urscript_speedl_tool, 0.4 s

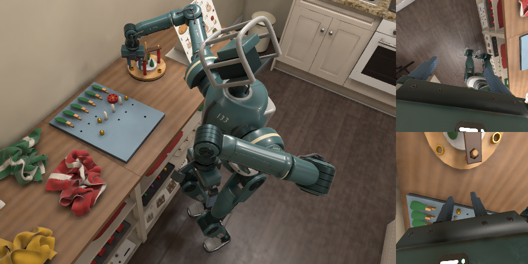R -243 1087 1285, 2 100 1, 100 -2 3, 40. L 68 783 436, 0 100 0, -43 0 90, 110. Base. Camera 1232, 6 78 62, 100 -8 0

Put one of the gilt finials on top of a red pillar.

speedl(in_tool([-0.190, -0.066, 0.082, 0.00, 0.01, -0.08]), a=5) # right
rq_move(162) # right
speedl(in_tool([0.000, 0.000, 0.000, 0.00, 0.00, 0.00]), a=5) # left
rq_move(0) # left
set_base([0.000, 0.000, 0.000])
